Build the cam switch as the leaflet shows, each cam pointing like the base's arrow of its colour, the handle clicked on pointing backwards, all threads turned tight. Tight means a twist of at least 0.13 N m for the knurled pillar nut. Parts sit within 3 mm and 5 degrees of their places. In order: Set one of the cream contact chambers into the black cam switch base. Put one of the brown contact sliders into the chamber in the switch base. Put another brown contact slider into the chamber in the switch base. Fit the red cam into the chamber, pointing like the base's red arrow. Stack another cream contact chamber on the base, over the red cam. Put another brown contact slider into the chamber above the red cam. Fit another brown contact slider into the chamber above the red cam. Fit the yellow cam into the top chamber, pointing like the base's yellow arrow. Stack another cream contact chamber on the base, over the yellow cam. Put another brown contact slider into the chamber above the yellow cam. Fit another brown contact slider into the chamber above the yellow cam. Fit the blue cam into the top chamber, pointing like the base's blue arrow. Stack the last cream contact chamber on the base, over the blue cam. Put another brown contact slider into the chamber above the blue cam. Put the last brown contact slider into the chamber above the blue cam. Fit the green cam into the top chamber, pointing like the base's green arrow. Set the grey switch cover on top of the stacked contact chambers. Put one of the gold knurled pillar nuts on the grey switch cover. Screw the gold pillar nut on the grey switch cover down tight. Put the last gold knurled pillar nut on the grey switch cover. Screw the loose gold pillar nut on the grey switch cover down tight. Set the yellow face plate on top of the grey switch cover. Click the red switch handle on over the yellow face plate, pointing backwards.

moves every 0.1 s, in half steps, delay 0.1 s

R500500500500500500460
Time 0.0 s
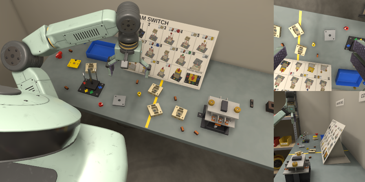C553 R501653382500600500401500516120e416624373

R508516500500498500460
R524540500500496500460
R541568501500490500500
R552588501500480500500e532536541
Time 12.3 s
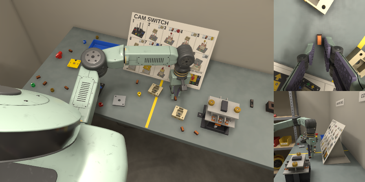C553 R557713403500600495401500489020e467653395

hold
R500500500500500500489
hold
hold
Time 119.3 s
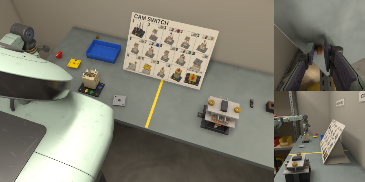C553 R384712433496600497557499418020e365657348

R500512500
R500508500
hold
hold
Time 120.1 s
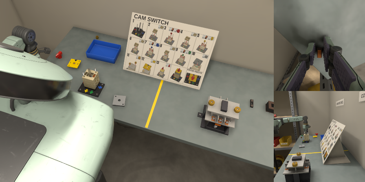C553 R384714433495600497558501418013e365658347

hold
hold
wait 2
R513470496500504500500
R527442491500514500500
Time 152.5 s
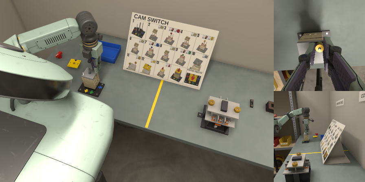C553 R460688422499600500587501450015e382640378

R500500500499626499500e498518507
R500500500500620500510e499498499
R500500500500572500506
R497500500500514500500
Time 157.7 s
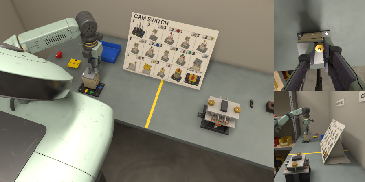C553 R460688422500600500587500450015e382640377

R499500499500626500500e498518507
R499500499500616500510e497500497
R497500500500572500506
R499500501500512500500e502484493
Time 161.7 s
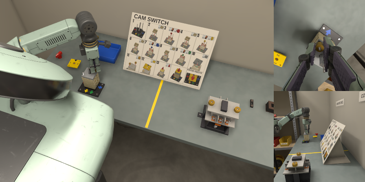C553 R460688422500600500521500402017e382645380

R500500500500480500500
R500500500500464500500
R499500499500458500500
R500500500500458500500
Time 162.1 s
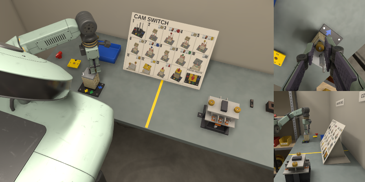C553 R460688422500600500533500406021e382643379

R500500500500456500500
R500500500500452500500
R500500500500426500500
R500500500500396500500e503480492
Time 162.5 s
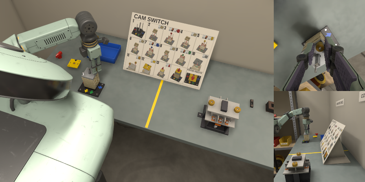C553 R460688422500600500563500422021e382639377

R500500500500376500500e502492496
R500500500500384500490e500500500
R500500500500430500500
R500500500500486500500
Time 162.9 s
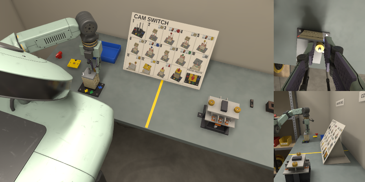C553 R459688422500600500600500491017e383636375

R500500500500552500500
R500500500500600500500
R500500500500622500500
R500500500500626500500e498534515
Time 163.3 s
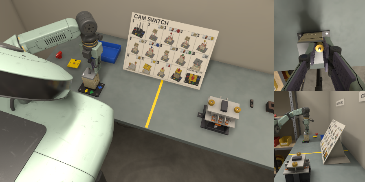C553 R460688422500600500587500450015e382641378

R500500500500628500500e500508503
R500500500500618500510e500496497
R497500500500570500506
R497500500500514500500
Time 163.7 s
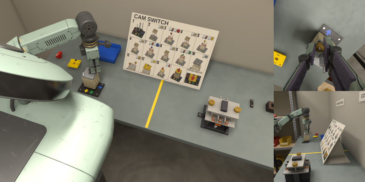C553 R460688422500600500521500402018e382645379

R500500500500448500500
R501500499500400500500
R500500500500376500500
R500500500500374500500e506466486
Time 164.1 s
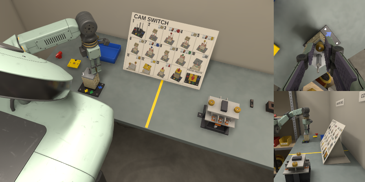C553 R460688422500600500559501420021e382640377

R500500500499372499500e500498500
R500500500500384497490e500502500
R500500500500428500500
R500500500500486500500
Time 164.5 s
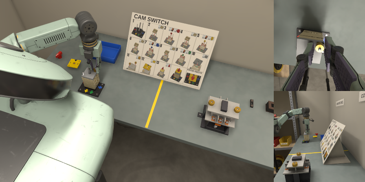C553 R459688422500600500600500491019e382636375

R500500500500552500500
R500500500500600500500
R500500500500624500500
R500500500500626500500e498532515
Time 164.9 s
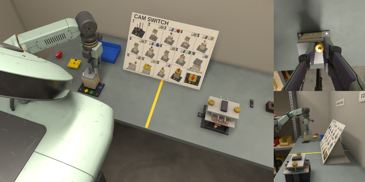C553 R460688422500600500587500451015e382640377

R500500500500628500500e500518508
R500500500500618500510e499498499
R500500500500574500506
R500500500500514500500
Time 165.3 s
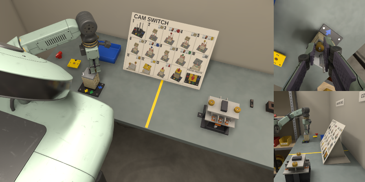C553 R460688422500600500521500402019e382645380

R500500500500448500500
R500500500500400500500e506446473
R500498500500376500500e507448475
R500498500500374500500e504474486
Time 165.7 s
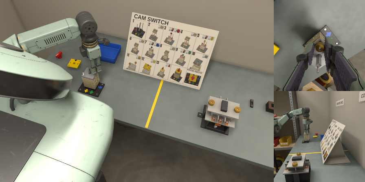C553 R460688422500600500559500420021e382639377

R499500501500372500500e499500499
R500500500500382500500e499494496
R500500500501422499500
R500500500500466500500
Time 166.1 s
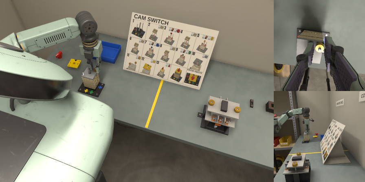C553 R460688422500600500600500491021e383636375

R500500500500494500500
hold
R500500500500502500490
R500500500500506500500
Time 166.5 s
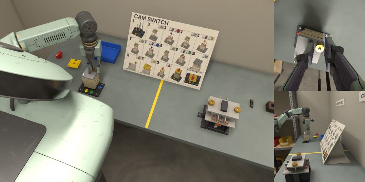C553 R460688422500600500600500498021e383634374

R500502500500520500500
R501500499500558500500
R500500500500598500500
R500500500500624500500
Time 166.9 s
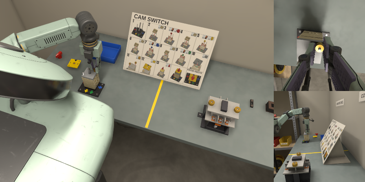C553 R460688422500600500595500470015e383636376

R499500499500626500500e496538517
R499500499500626500500e498524510
R499500499500616500510e497500497
R497500500499570501506e502482493
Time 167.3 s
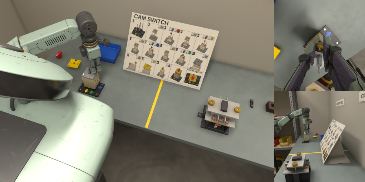C553 R460688422500600500538500407015e382645380

R497500500499514501500
R500500500500448500500
R501500501500402500500
R500500500500378500500e504466483
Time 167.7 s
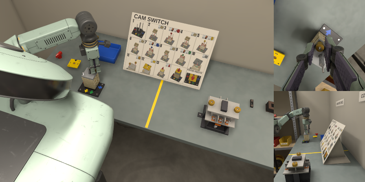C553 R460688422500600500541500409021e382641378

R500500500500374500500e500486492
R500500500501374499500e497502497
R500500500500382500490e500496497
R500500500500426500500e500500500
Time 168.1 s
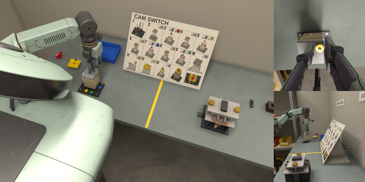C553 R460688422500600500597500474021e383636375

R500500500500488500500
R500500500500552500500
R500500500500600500500
R500500500500624500496
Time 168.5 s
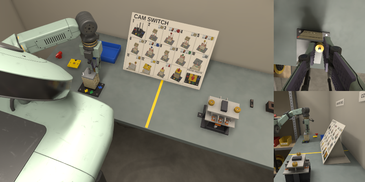C553 R460688422500600500596500471015e382638376

R500500500500628500500e498526513
R500500500500628500500e500506503
R499500499500618500510e497500497
R497500500500574500506
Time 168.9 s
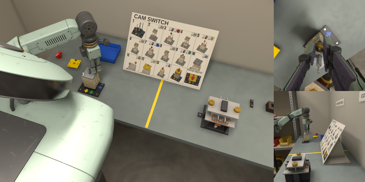C553 R460688422500600500537500407017e382645380

R500500500500512500500
R501500501500448500500
R500500500500400500500
R499500499500378500500
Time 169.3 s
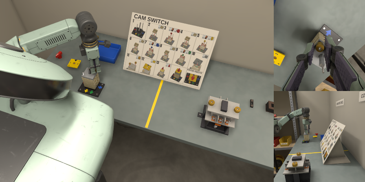C553 R460688422500600500541500409021e382643379

R500498500500376500500e505466485
R500500500500372500500e501496499
R500500500500382500490e500500500
R500500500500426500500
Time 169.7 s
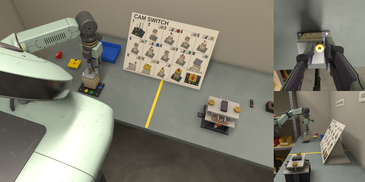C553 R460688422500600500597500474021e383636376

R500500500500488500500
R500500500500554500500
R500500500500600500500
R500500500500622500500
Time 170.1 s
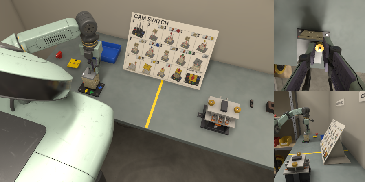C553 R460688422500600500595500470015e382638376

R500500500500624500500e496532514
R500500500500628500500e498518507
R500500500500618500510e499500499
R500500500500570500506e499492496
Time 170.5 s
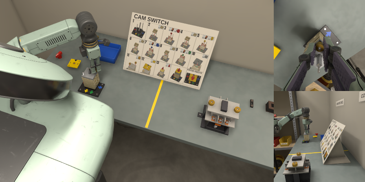C553 R460688422500600500537500407015e382645380

R500500500500512500500
R500500500500448500500
R500500500500402500500
R500500500500378500500e505456479
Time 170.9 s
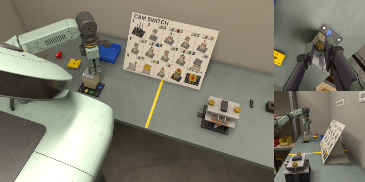C553 R460688422500600500540500409021e382642378

R500500500499372499500e504474486
R500500500499374499500e499500499
R499500501500380500500e500492494
R500500500500424500500
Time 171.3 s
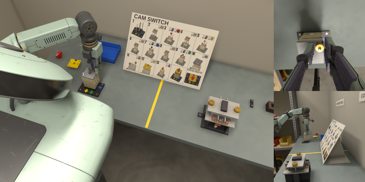C553 R460688422500600500596500473021e383636376

R500500500500468500500
hold
hold
R500500500500506500490
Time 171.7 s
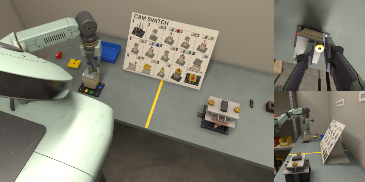C553 R460688422500600500600500497021e383634375

R500500500500518500500
R500500500500558500500
R500500500500600500500
R500500500500622500500
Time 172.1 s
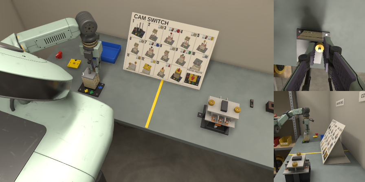C553 R460688422500600500596500471015e383637376

R500500500500628500500e495540518
R500500500500626500500e498522510
R500500500500618500510e497498497
R500500500500572500506e499488493
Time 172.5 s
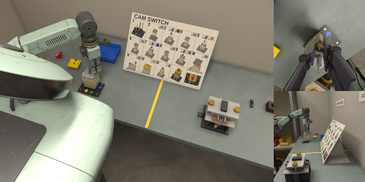C553 R460688422500600500537500407015e382645380

R497500500500512500500
R499500499500448500500
R500500500500402500500
R500500500500380500500e507462483
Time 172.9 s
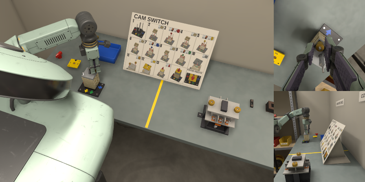C553 R459688422500600500541500409021e382642378

R500500500500372500500e504474486
R500500500501372499500e502494496
R500498500500384500490e500500500
R500500500500430500500
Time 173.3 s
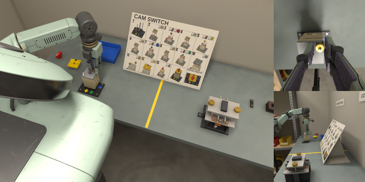C553 R460688422500600500597500474021e383636375

R500500500500486500500e498512507
R500500500500552500500
R500500500500600500500
R500500500500622500500
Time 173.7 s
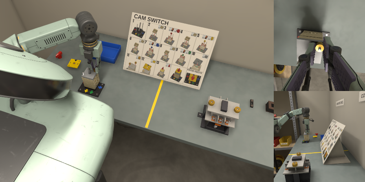C553 R460688422500600500596500470015e382639377

R500500500500626500500e499524511
R500500500500628500500e501502501
R500500500500616500510e500496497
R499500501500574500506
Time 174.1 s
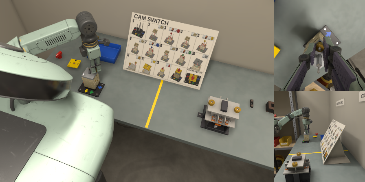C553 R460688422500600500538500407015e382645380

R497500500500514500500
R500500500500448500500
R501500499500400500500
R500500500500378500500
